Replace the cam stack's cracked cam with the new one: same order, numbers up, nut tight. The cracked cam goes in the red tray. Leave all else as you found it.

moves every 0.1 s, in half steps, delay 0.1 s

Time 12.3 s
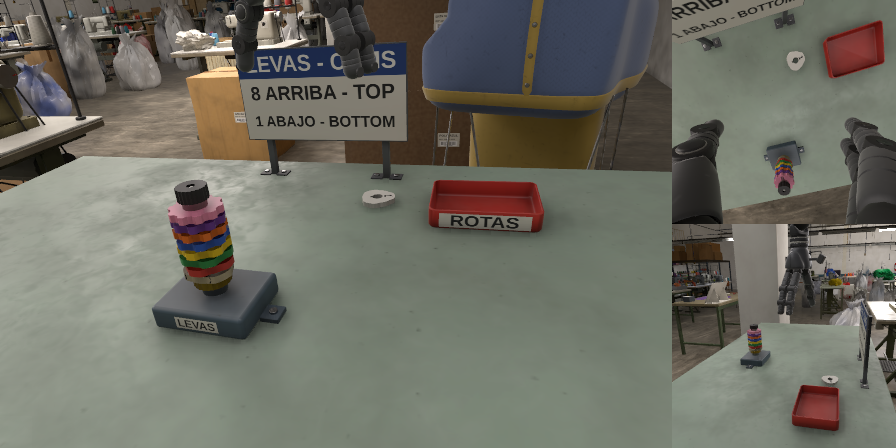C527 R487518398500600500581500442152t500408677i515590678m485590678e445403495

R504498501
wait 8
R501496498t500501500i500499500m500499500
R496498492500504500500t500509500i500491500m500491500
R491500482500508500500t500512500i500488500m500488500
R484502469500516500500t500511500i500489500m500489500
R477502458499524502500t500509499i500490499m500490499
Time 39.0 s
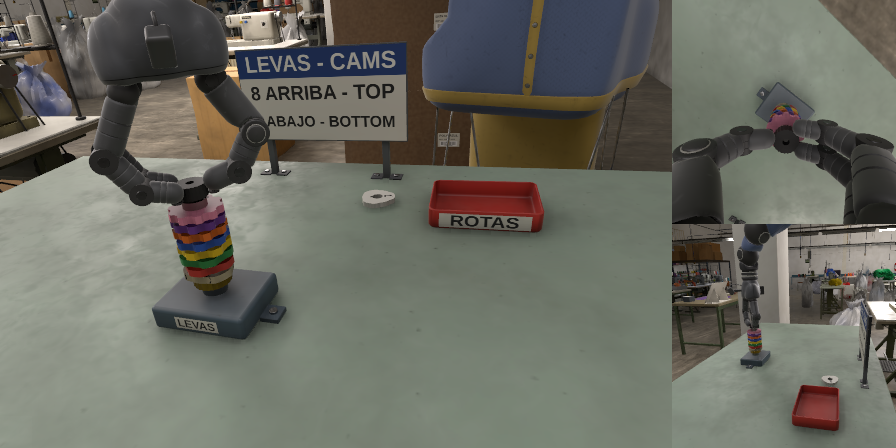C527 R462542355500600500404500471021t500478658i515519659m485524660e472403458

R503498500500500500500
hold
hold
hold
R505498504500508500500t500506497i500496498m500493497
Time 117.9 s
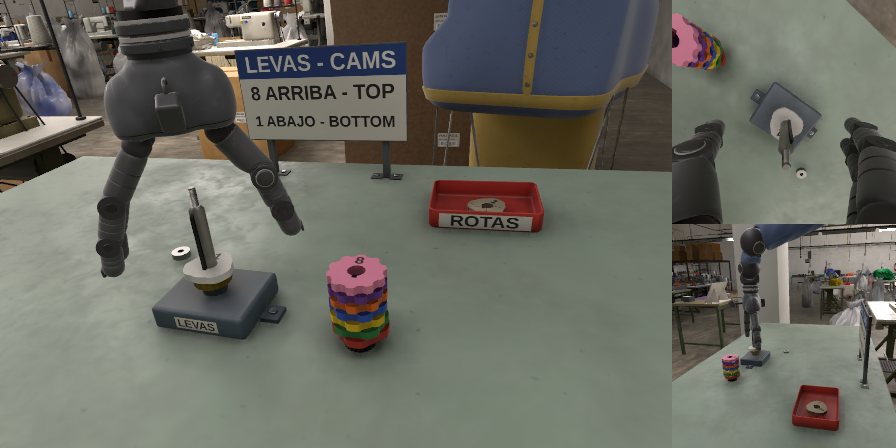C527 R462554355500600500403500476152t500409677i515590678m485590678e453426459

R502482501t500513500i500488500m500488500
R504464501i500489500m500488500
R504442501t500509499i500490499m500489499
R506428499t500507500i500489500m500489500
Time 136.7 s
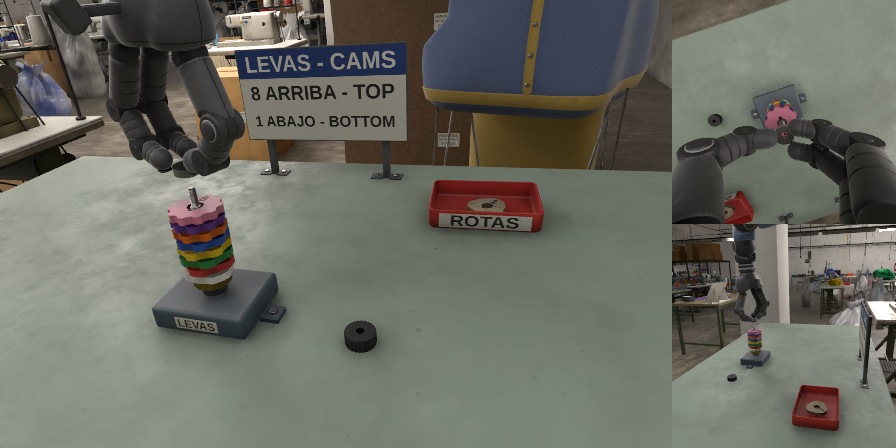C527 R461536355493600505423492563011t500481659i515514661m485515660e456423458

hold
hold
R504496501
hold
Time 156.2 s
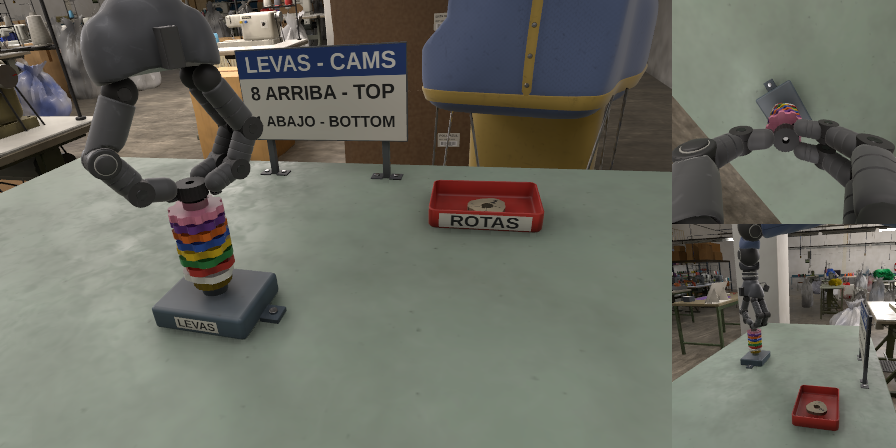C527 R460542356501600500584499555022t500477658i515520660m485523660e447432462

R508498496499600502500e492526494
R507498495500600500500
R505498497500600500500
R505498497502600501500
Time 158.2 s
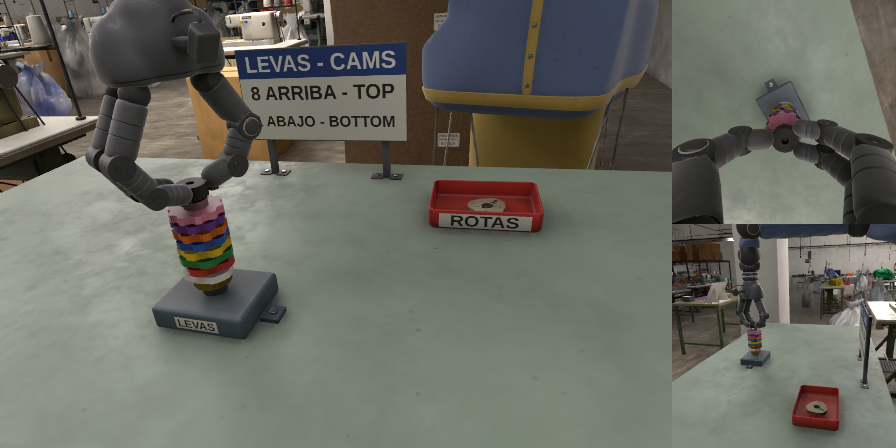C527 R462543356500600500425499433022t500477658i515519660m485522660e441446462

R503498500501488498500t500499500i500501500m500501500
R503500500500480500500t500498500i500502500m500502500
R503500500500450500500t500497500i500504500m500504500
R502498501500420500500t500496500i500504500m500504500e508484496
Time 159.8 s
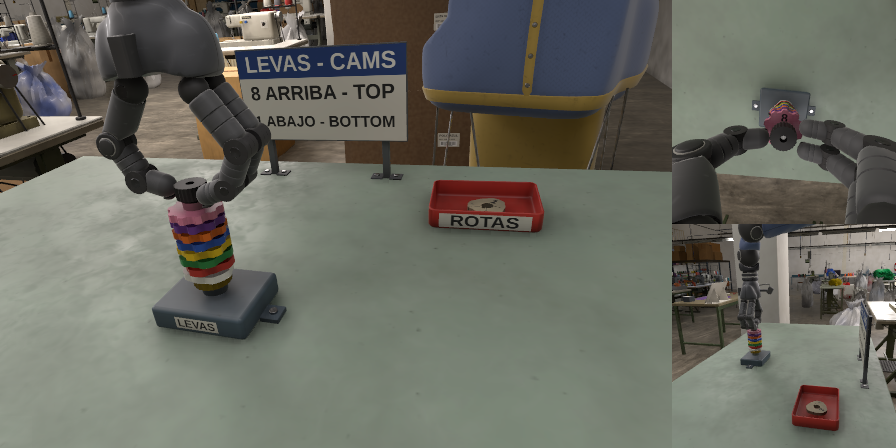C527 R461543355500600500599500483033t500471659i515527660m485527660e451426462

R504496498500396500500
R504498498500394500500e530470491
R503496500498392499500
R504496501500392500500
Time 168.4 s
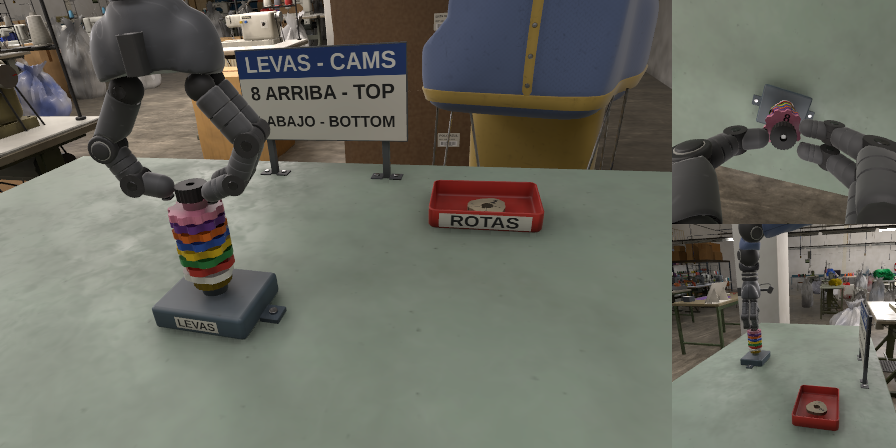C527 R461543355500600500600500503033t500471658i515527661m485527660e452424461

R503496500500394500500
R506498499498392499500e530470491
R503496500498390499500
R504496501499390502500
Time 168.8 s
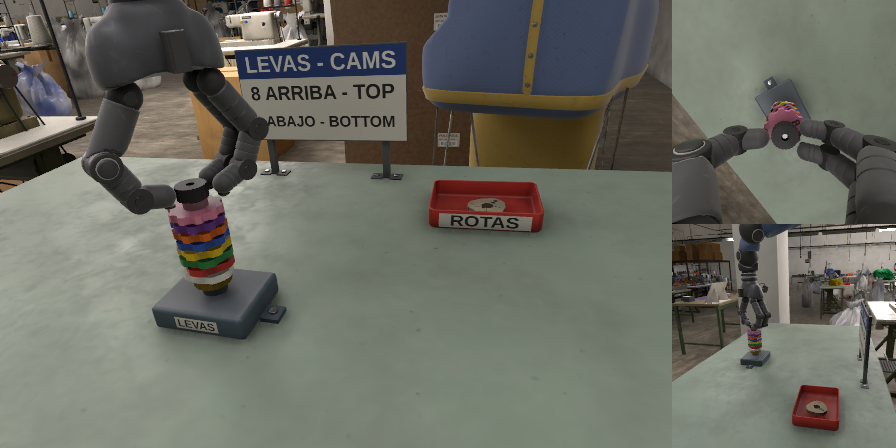C527 R461543355501600501569499572033t500471658i515527661m485527660e458417460

R504496501499392502500
R503496500498392499500e538470487
R504498501498394499500
R504496501499394502500
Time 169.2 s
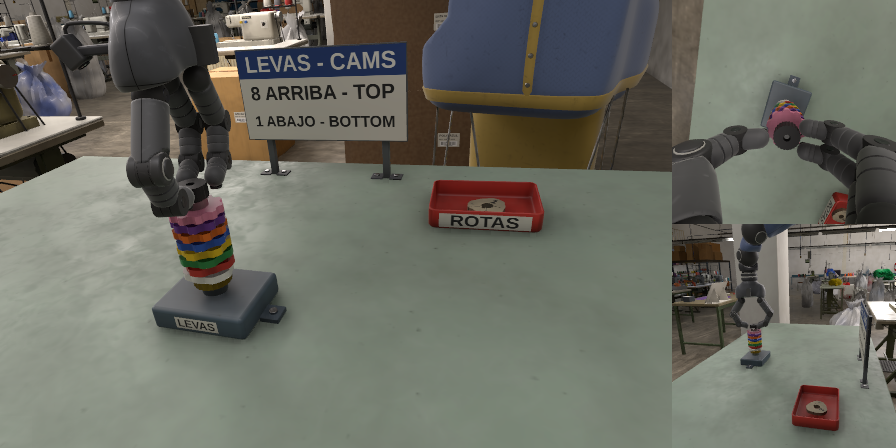C527 R461543355500600500495500600033t500471658i515527661m485527660e466409459

R506496502500398500500e524488489
R504496501500404500500e505502494
R502498501500406500500e495508496
R502498501500406500500e497508497
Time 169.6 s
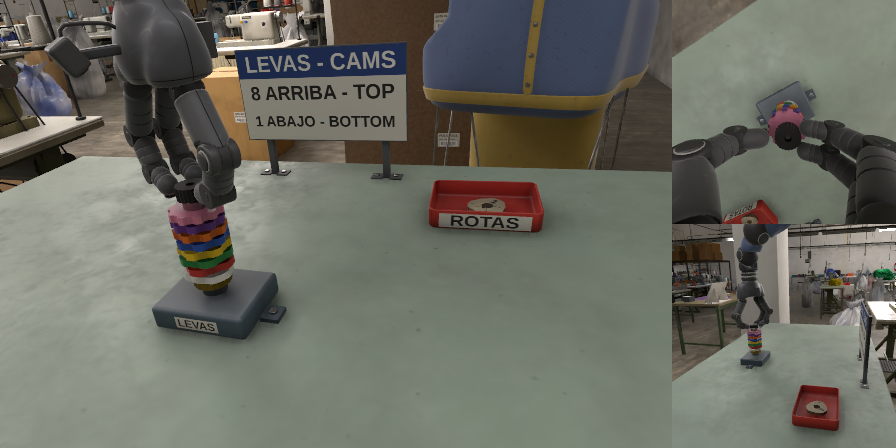C527 R462543355500600500428500570033t500471658i515527661m485527660e472404457

R503498503500406500500e498508496
R506498502500404500500e498508496
R504496501500408500500e498506496
R502496501500440500500
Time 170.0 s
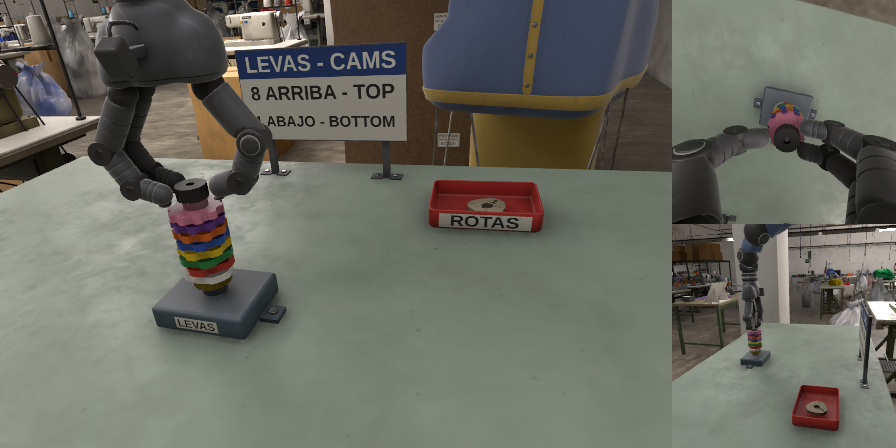C527 R462543355500600500400500506033t500471658i515527661m485527660e472404458

R502498501
hold
hold
R504496501500506500500t500503500i500496499m500497500e487516497
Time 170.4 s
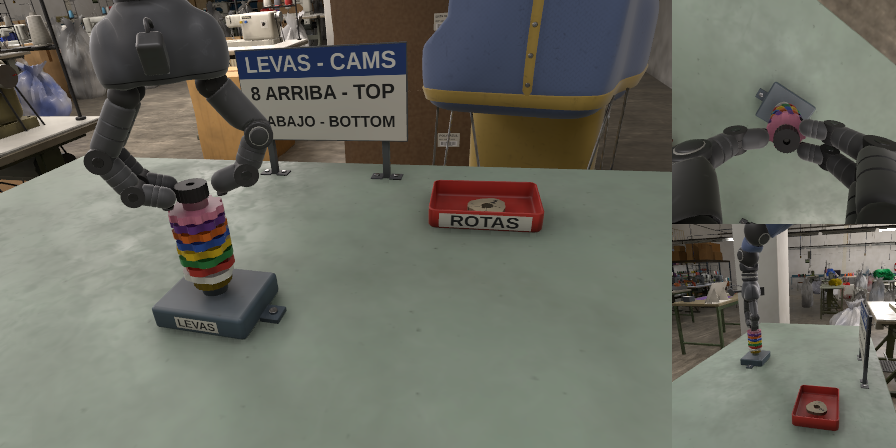C527 R462543355500600500402500480033t500471658i515527661m485527660e472404458

R506496499500510500500t500505500i500494499m500495500e480522499
R503498500500512500500
R503498500500518500500t500504500i500495500m500501500
R503496500500552500500i500495500
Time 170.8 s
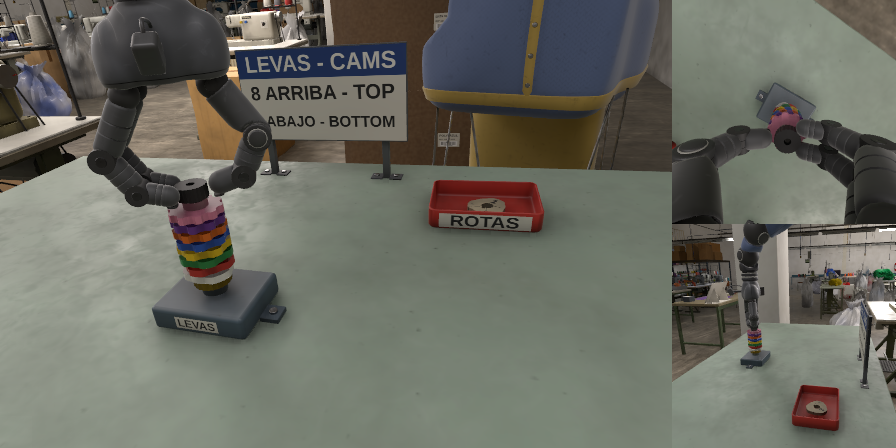C527 R462543355500600500401500486026t500475658i515522660m485525660e470406458

R504496498500588500500t500502500i500501500
R503498500500606500500t500499499i500499499m500497499
R503498503502610501500t500502498i500496498m500493498
R503498503502612501500t500506497i500492497m500490497
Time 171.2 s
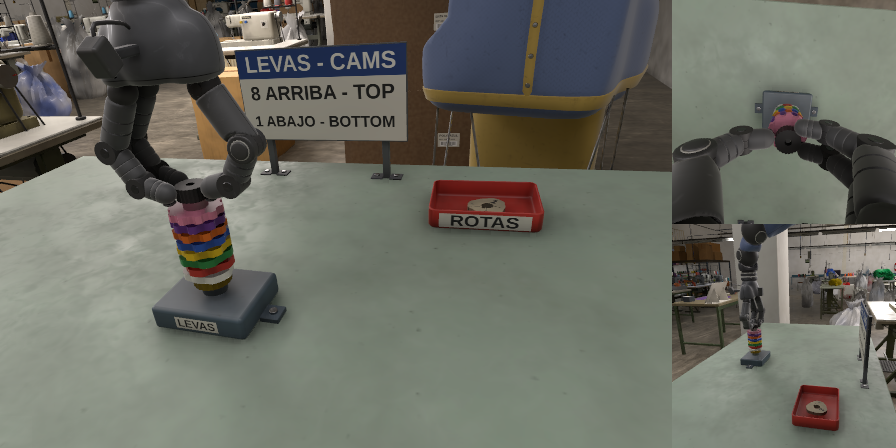C527 R462543355500600500408500539025t500477658i515522660m485527660e463411459

R506498499500612500500t500507497m500491497
R507498501500608500500t500507497i500491496m500491497e471542497
R507498501500606500500
R508498499502604501500m500492497
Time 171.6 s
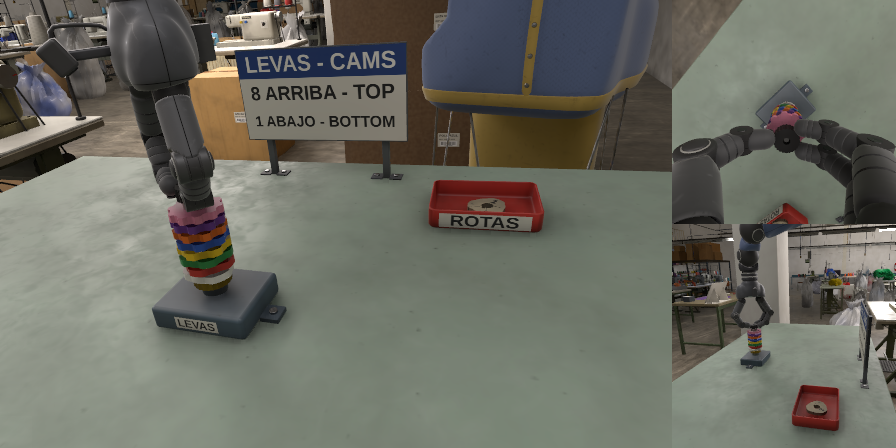C527 R461543355500600500465500594022t500478657i515521660m485524660e456419461

R508496499500606500500
R510496498500606500500
R508498499500606500500e481540495
R510498498500604500500
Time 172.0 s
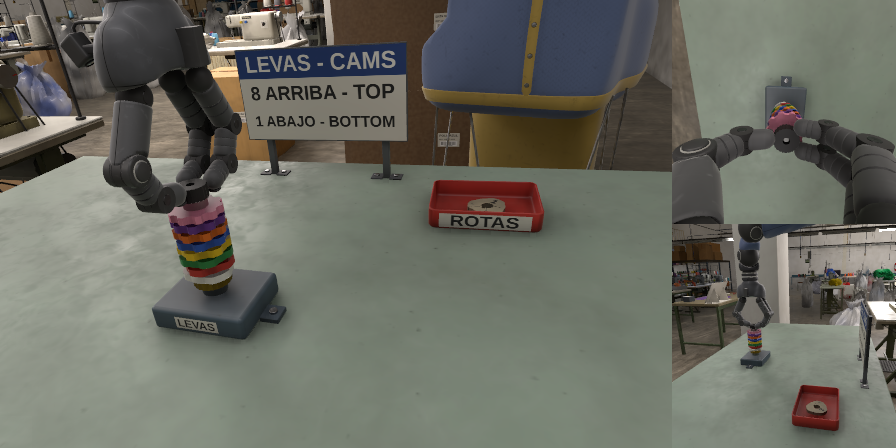C527 R460543355501600500540500592022t500478658i515521660m485524660e450428461

R510496498499604502500
R510496498499604502500
R509496495500602500500e492532491
R509496495500600500500e496526489
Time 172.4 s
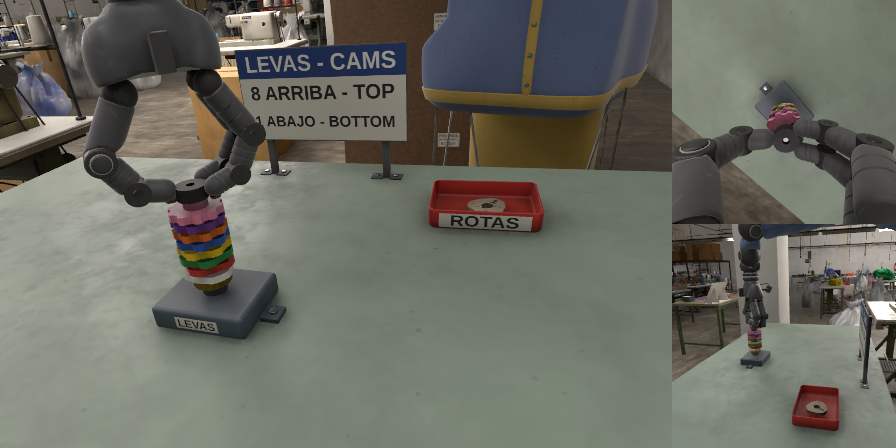C527 R460543356500600500592500538022t500477658i515520660m485523660e446435462

R508496493502600501500
R508496493500600500500
R507496495500600500500
R507496495500600500500e495530491
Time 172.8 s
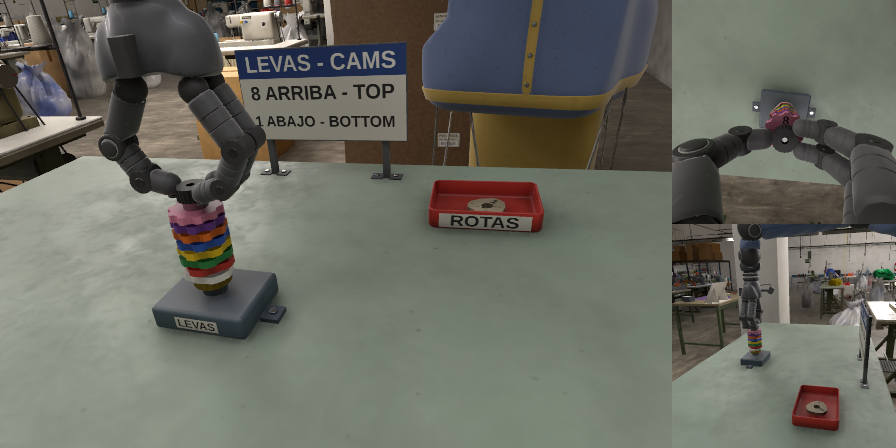C527 R461543356500600500594500466022t500477658i515519660m485522660e443440462

R505496494502600501500e500526487
R507496495502600501500e499522492
R507496495500600500500e499518492
R505496497500598500500e501512493
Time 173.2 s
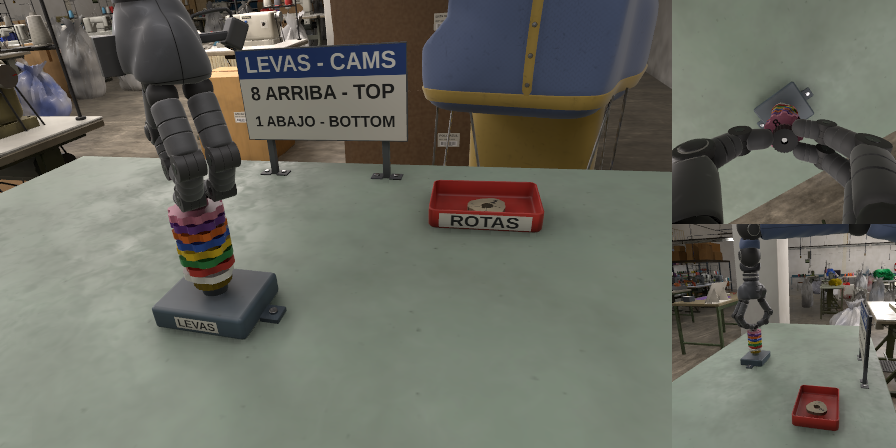C527 R461543356500600500547500412022t500476658i515518660m485522660e441445462

R505496497500596500500e503506493
R505496497500596500500e505500494
R505496497500596500500e505502494
R505496497500596500500e505506491
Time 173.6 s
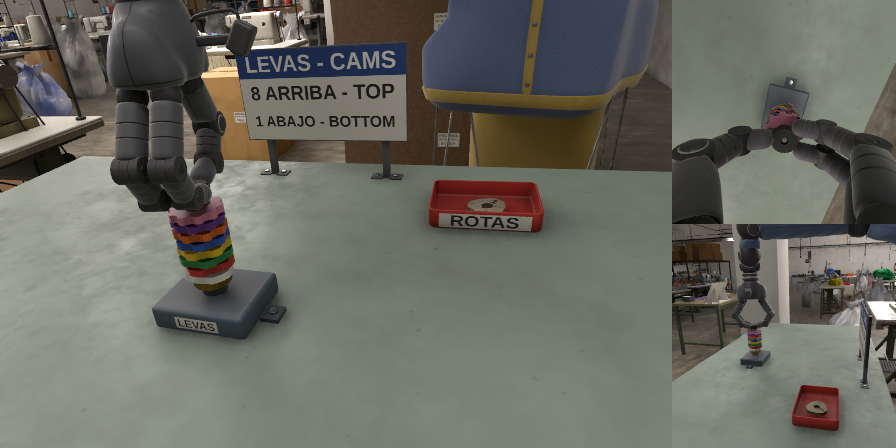C527 R462543356500600500478500402022t500476658i515518660m485522660e441446462

R507496498500592500500e505504491
R506496499500560500500
R506496499
R506496499500504500500
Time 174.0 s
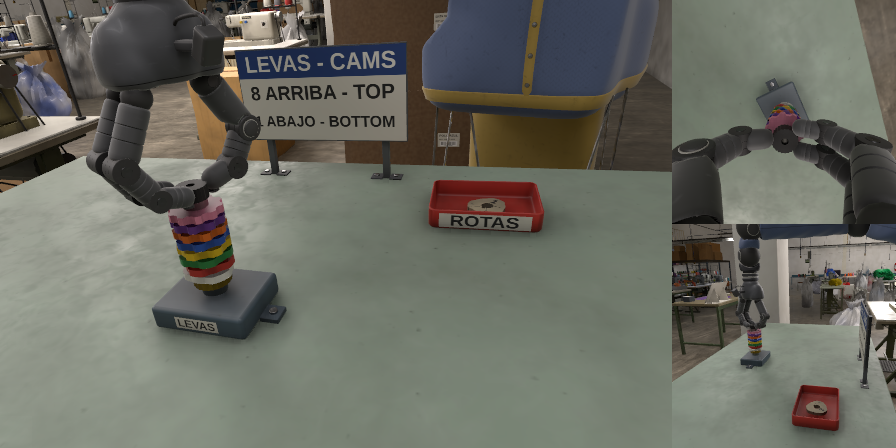C527 R462543356500600500427500432022t500477658i515519660m485522660e441446462

Ri500495498m500495498
Rt500507497
R506496499500496500500t500502499i500498499m500498499e507492495
R504498498500490500500t500499500i500501500m500501500e511484493
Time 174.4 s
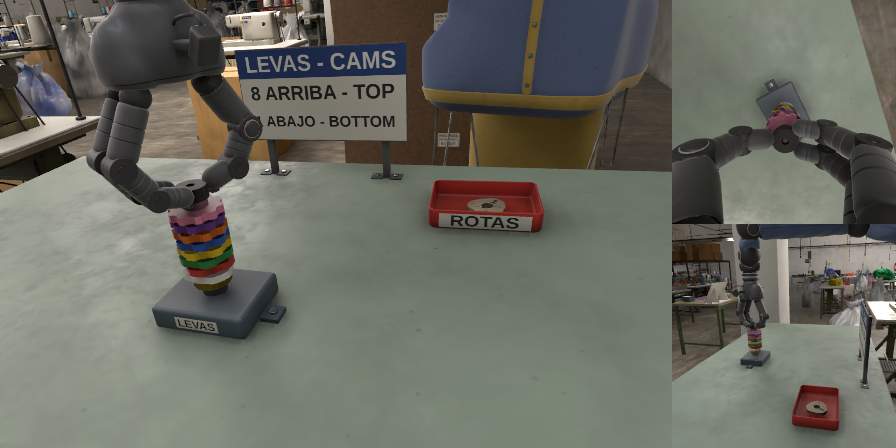C527 R462543356500600499426500433022t500477658i515519660m485523660e441446462

R504498498502488501500t500498500i500502500m500502500e509492492
R503496500502484501500t500497500i500504500m500503500
R503498500500454500500t500496500i500504500m500504500
R502498501500422500500t500496500e507488498
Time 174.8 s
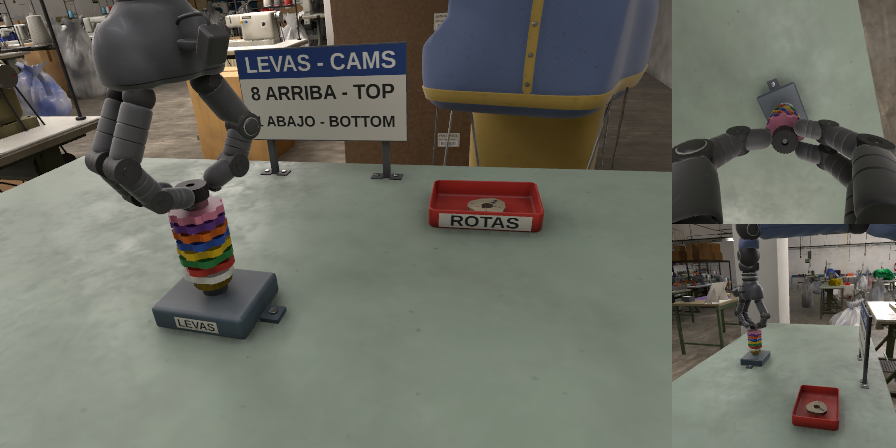C527 R462543355500600500434500424027t500474658i515521660m485525660e443443461

R500496503500406500500m500501500
R502494501500400500500t500499500i500504500e513476497
R502498501500400500500
R503498500500402500500t500501501e514478496
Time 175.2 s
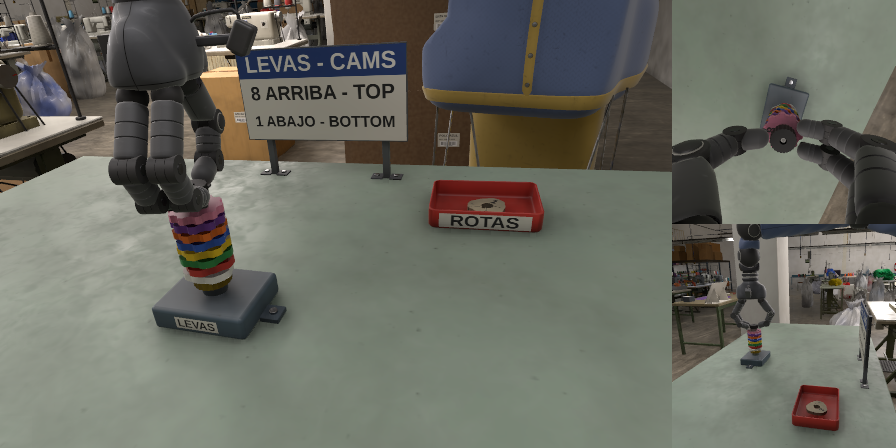C527 R462543356500600500499500400033t500471658i515525660m485527660e444439462

R502498501500402500500
R502496501500400500500e517474495
R501496498500400500500
R503496500500398500500
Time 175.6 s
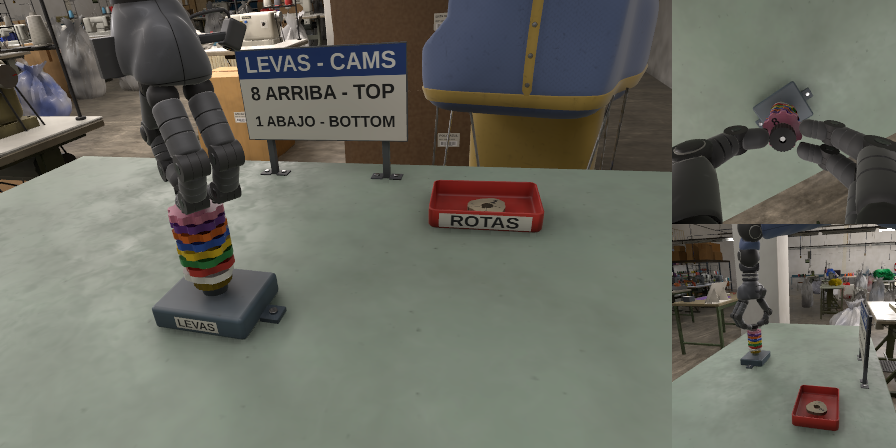C527 R461543356500600500566500425033t500472659i515527660m485527660e447433462

R503498500500398500500e521472494
R503498500500396500500
R504496498499396502500
R504496498497396500500e525472492
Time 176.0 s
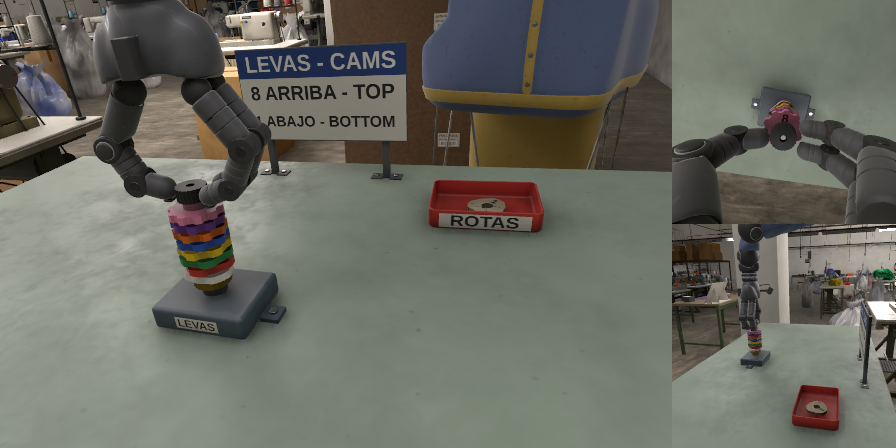C527 R461543355500600500600500491033t500472659i515527660m485527660e451426461

R503496500498396499500
R503496500500394500500
R504498501500392500500e533470488
R504498501500392500500
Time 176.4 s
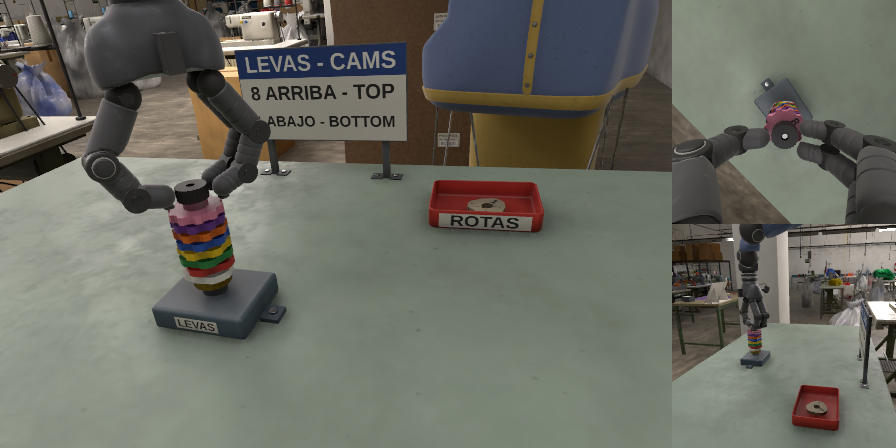C527 R461543355500600500577500564033t500472659i515527660m485527660e457419460

R504496501499392502500
R504496501497392500500e537468489
R503496500498392499500
R504496501500394500500
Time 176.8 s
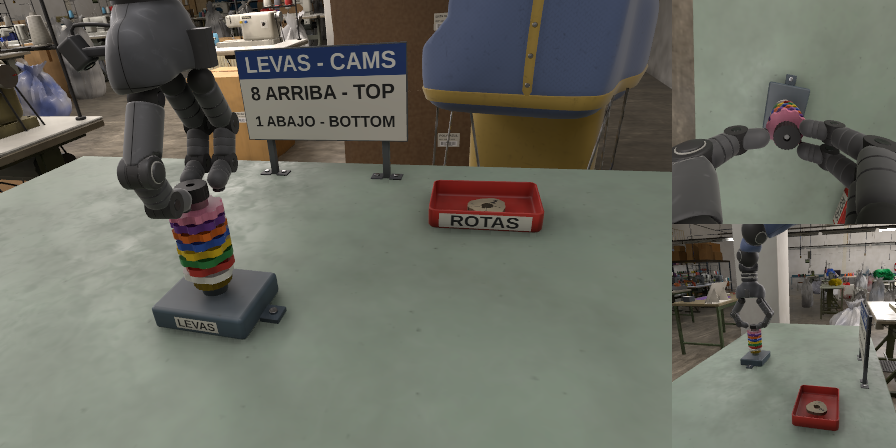C527 R462543355500600500507500600033t500472659i515527660m485527660e465410459

R504496501500398500500
R504498501500402500500e520490491
R504496501498404499500e504502495
R503498503498406499500e495508496
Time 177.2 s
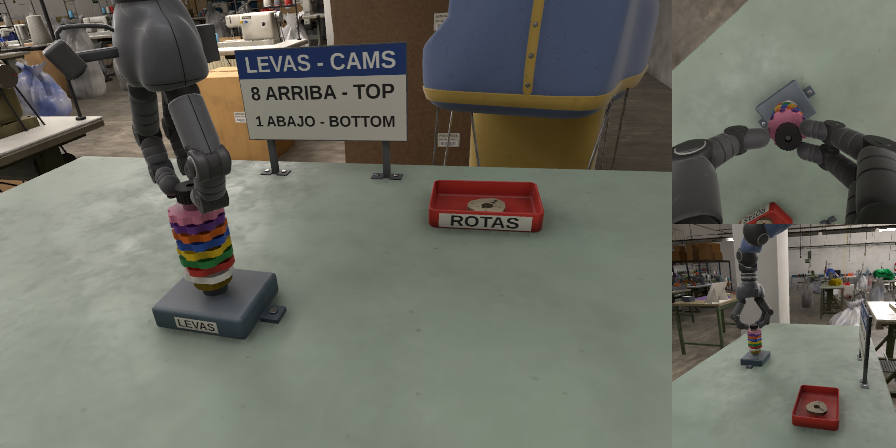C527 R462543355500600501437500578033t500472659i515527660m485527660e472404457

R502498501499406502500e495508496
R503498503499406502500e497508495
R504498501500404500500e498508496
R504496501500406500500e498508496
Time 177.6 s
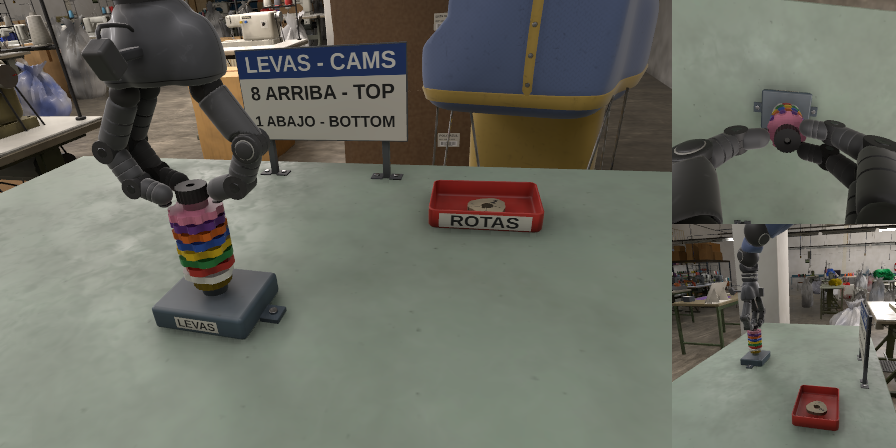C527 R462543355500600500402500519033t500472659i515527660m485527660e472404458

R503496503500434500500
R502496501500472500500
hold
R503498500500500500500
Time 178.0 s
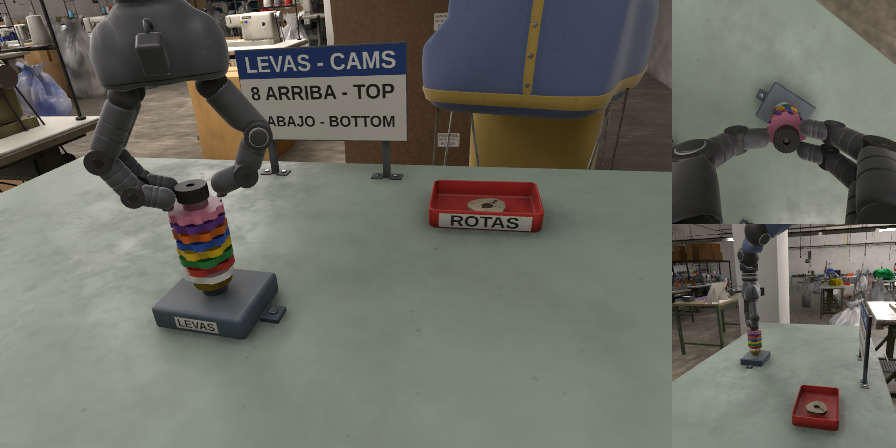C527 R462543355500600500402500480033t500472659i515527660m485527660e473404458

Rt500502500i500498500m500498500e492512494
R504498501500504500500t500505500i500495500m500495500
R504496501500508500500t500505500i500495500m500495500e484520497
R504498501500512500500t500504500i500495500m500499500e478524498
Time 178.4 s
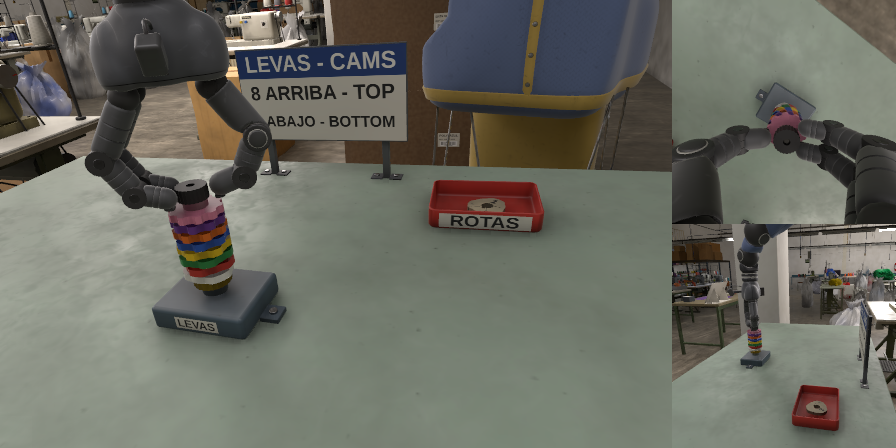C527 R462543355500600500402500482028t500475659i515524660m485525660e472404458

R504498501500514500500t500503500i500495500e476526498
R503496500500540500500i500499500e464538500
R504496498502576501500t500499499i500499499m500498499
R503498500502600501500t500503497i500495497m500493497
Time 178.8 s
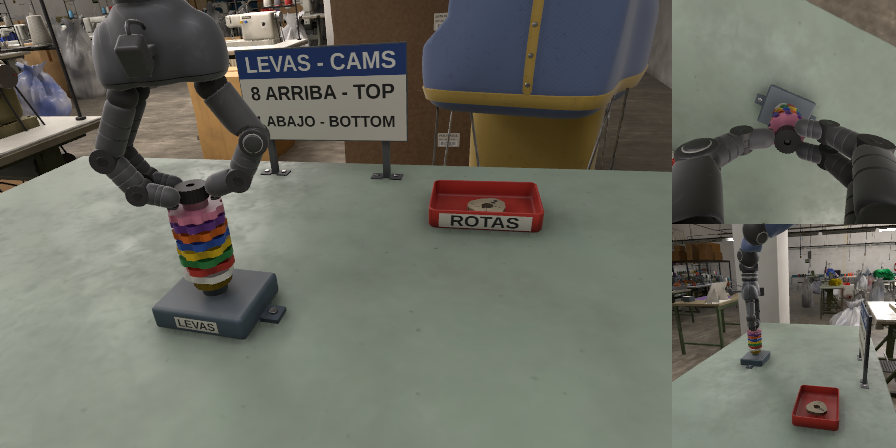C527 R462543355500600500400500505024t500478659i515522661m485526661e466409459

R503498500500606500500t500509494i500490495m500489495
R504498501500608500500t500512493i500487494m500487494
R506496499502608501500t500511494
R507496501502606501500m500487495
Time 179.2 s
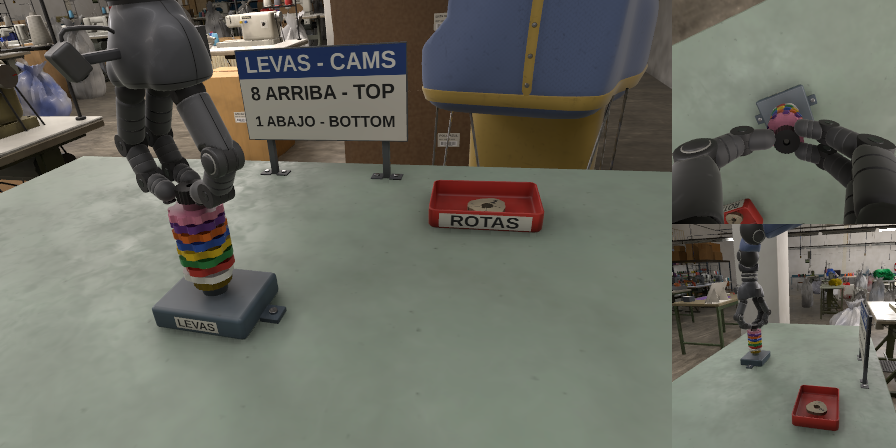C527 R461543355500600500432500574021t500479657i515521660m485523660e458417460

R507496501500606500500t500511495
R507496501500608500500
R508496499500608500500i500487494e480540496
R510496500500604500500
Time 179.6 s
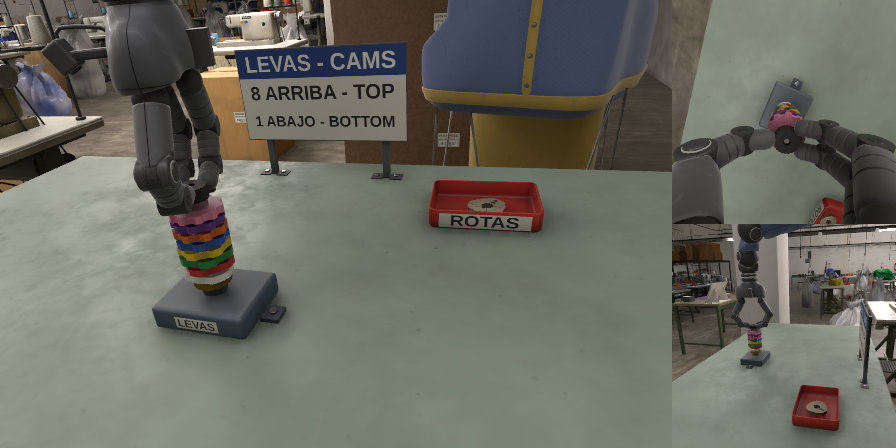C527 R460544355500600500505500600021t500479657i515521660m485523660e452426461

R511496499500602500500
R510496498500602500500
R510496498500602500500e487536494
R511496496499602502500e489532494
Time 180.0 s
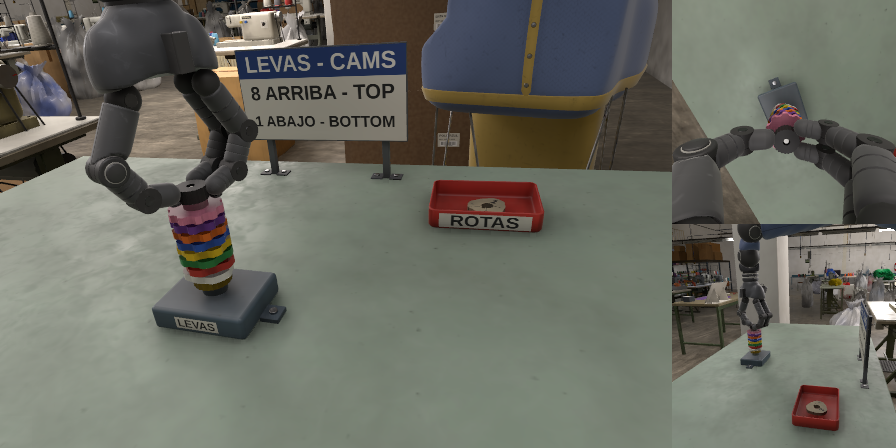C527 R460544356501600500572499569020t500479657i515521660m485522660e447433462

R511496496499602502500e491532492
R509496495500596500500e498518493
R508496493500582500500e512488492
R508496493500572500500e522466492
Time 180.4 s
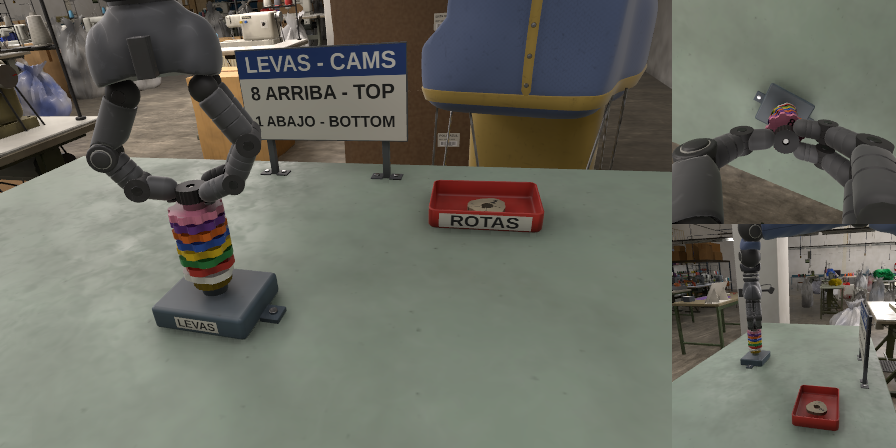C527 R460544356500600500600500505020t500478657i515520660m485522660e444438462

R508496493500568500500e522468492
R508496493500568500500e516480493
R506494492499568502500e506500492
R506494492499568502500e499510494
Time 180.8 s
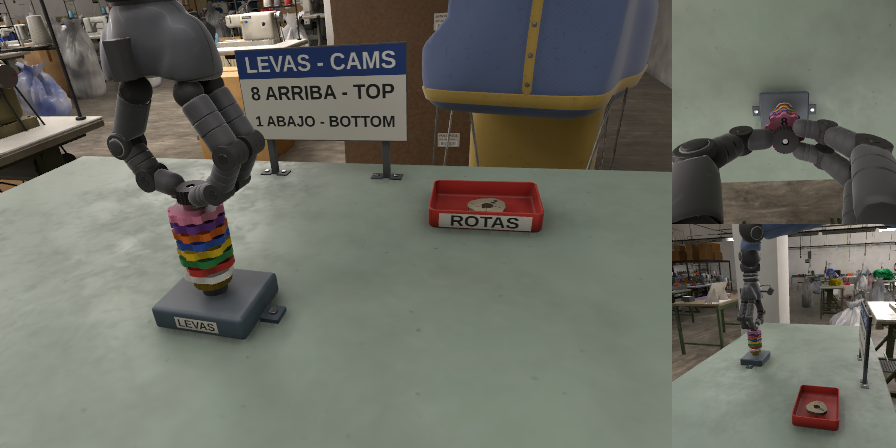C527 R461544357500600500590500456020t500478658i515519660m485521660e448431462

R505494494500568500500e505500494
R505494494500568500500e506500492
R505494494500568500500e501508493
R502494494500562500500t500513494i500491495m500490495e505502494
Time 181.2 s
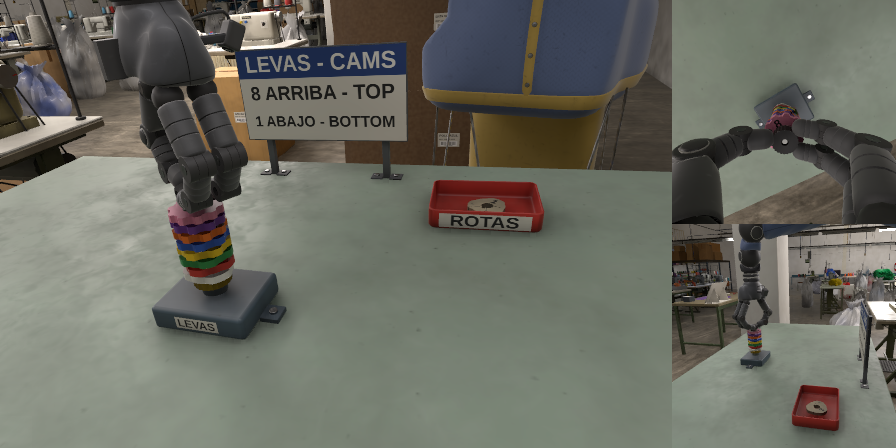C527 R461544356500600500558500418020t500477658i515518660m485521660e448431462

R502498501500492500500e500504497
hold
hold
hold
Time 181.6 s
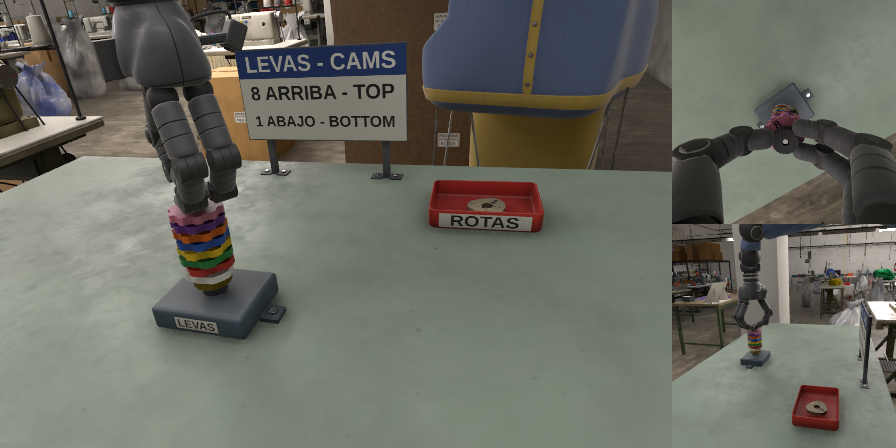C527 R461544357501600500556500417020t500478657i515519660m485521660e447431462

hold
R503496500500500503500t500510495i500492496m500492496
R503494500t500504499i500497499m500497499
R503494500499498502500t500499500i500501500m500501500
R503494500499498502500t500498500i500502500m500502500
